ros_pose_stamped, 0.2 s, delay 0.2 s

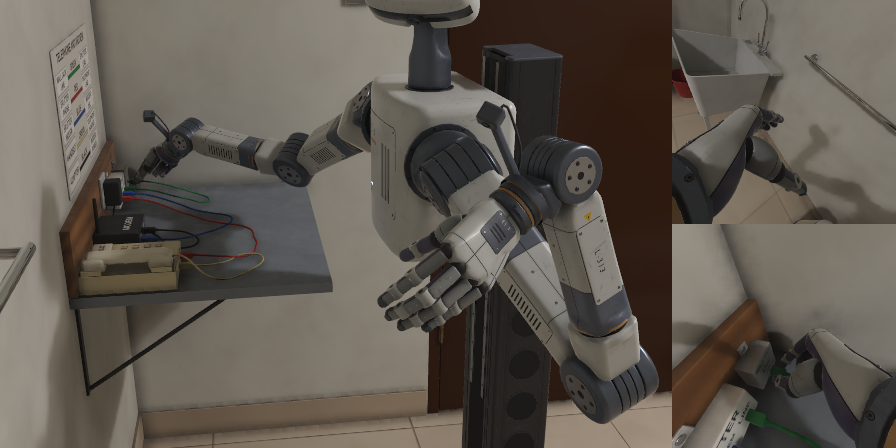R 566 -826 836, 68 -6 -74, -8 -100 0, 2, tips 16 35 124, 16 58 126, 7 45 64, -10 43 56, -22 42 51. L 241 502 1098, 72 -39 -57, -43 -90 8, 96, tips 15 12 123, 21 -106 124, 4 -106 125, -13 -107 122, -28 -104 102. Base. Camera 487 1360 1499, -18 -92 -35, -98 20 -2
right_pose: {position: {x: 0.5661, y: -0.8264, z: 0.8364}, orientation: {x: 0.931, y: -0.037, z: 0.363, w: 0.016}}
right_gripper: {position: 0.0019}
right_thumb: {thumb_x: 0.0155, thumb_y: 0.0345, thumb_z: 0.1244}
right_index: {index_x: 0.0163, index_y: 0.0583, index_z: 0.1260}
right_middle: {middle_x: 0.0069, middle_y: 0.0446, middle_z: 0.0636}
right_ring: {ring_x: -0.0098, ring_y: 0.0427, ring_z: 0.0563}
right_little: {little_x: -0.0216, little_y: 0.0419, little_z: 0.0512}
left_pose: {position: {x: 0.2409, y: 0.5016, z: 1.0977}, orientation: {x: 0.869, y: -0.179, z: 0.441, w: 0.136}}
left_gripper: {position: 0.0960}
left_thumb: {thumb_x: 0.0150, thumb_y: 0.0120, thumb_z: 0.1231}
left_index: {index_x: 0.0211, index_y: -0.1056, index_z: 0.1242}
left_middle: {middle_x: 0.0040, middle_y: -0.1062, middle_z: 0.1253}
left_ring: {ring_x: -0.0126, ring_y: -0.1069, ring_z: 0.1215}
left_little: {little_x: -0.0281, little_y: -0.1044, little_z: 0.1022}
base: {forward: 0.0000, left: 0.0000, turn_left: 0.000}

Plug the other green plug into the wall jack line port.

right_pose: {position: {x: 0.5709, y: -0.8251, z: 0.8355}, orientation: {x: 0.929, y: -0.046, z: 0.367, w: 0.017}}
right_gripper: {position: 0.0000}
right_thumb: {thumb_x: 0.0197, thumb_y: 0.0597, thumb_z: 0.1143}
right_index: {index_x: 0.0210, index_y: 0.0330, index_z: 0.1139}
right_middle: {middle_x: 0.0069, middle_y: 0.0446, middle_z: 0.0626}
right_ring: {ring_x: -0.0099, ring_y: 0.0428, ring_z: 0.0563}
right_little: {little_x: -0.0212, little_y: 0.0419, little_z: 0.0513}
left_pose: {position: {x: 0.2415, y: 0.5015, z: 1.0976}, orientation: {x: 0.869, y: -0.179, z: 0.441, w: 0.136}}
